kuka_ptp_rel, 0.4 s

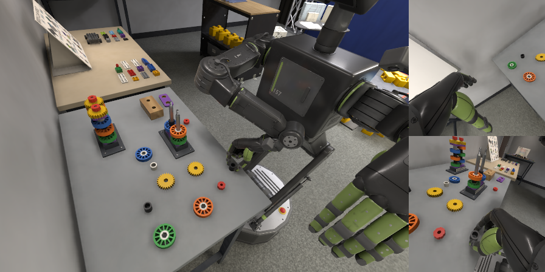R joints 91 -13 -107 106 -101 115 26, 337 45 19, 40 8 -91, 19 -98 -1, 9, tips 15 29 124, 16 62 125, 6 44 68, -10 40 60, -20 38 54. L joints 117 71 -75 112 89 -97 41, 417 326 309, 0 0 -100, -100 0 0, 96, tips 15 12 123, 21 -106 124, 4 -106 125, -13 -107 122, -28 -104 102. Torso joints 341. Base. Camera 669 310 565, -42 -57 -71, -84 53 7

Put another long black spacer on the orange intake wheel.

R: PTP_REL {A1 9.04, A2 4.64, A3 3.90, A4 3.41, A5 8.44, A6 -0.10, A7 -0.47}
R: GRIP(0.0)
L: PTP_REL {A1 0.45, A2 -0.50, A3 0.22, A4 -0.64, A5 0.22, A6 -0.59, A7 -0.14}
SET_torso({t1 -4.5})
